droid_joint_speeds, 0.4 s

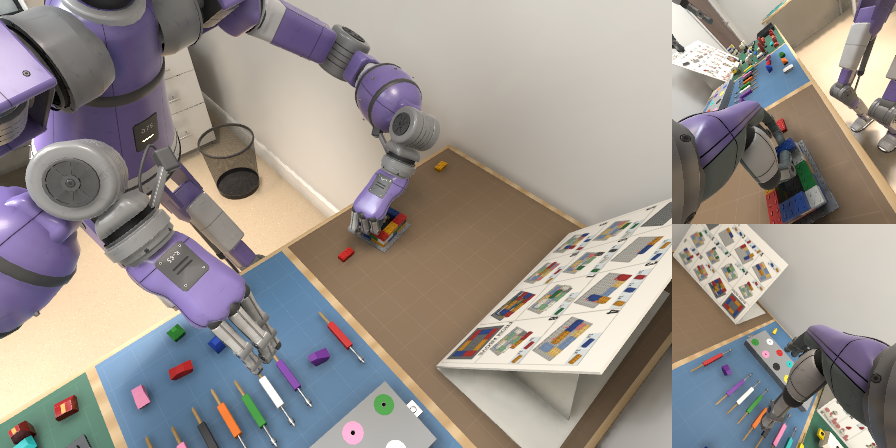R joints 69 62 -34 143 -129 97 -119, 419 -206 225, 0 0 -100, 100 0 0, 96, tips 15 -12 123, 21 106 124, 4 106 125, -13 107 122. L joints 60 49 -47 100 89 -74 -69, 414 159 25, 1 0 -100, 19 98 0, 4, tips 19 -33 106, 19 -59 108, 7 -45 63, -11 -43 56. Torso joints 404. Base. Camera 658 -331 655, -37 55 -75, 85 52 -4

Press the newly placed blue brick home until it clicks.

[0.00, 0.00, 0.00, 0.00, 0.00, 0.00, 0.00, 0.00, 0.000, 0.000, 0.000, 0.000, 0.000, 0.000, 0.000, 0.000, 0.000, 0.000, 0.000, 0.000, 0.00, -0.01, -0.01, -0.02, 0.00, -0.01, -0.04, 1.00, -0.004, -0.002, 0.001, -0.002, 0.001, 0.003, 0.000, 0.000, 0.000, 0.000, 0.000, 0.000, 0.000, 0.000, 0.000, 0.000]
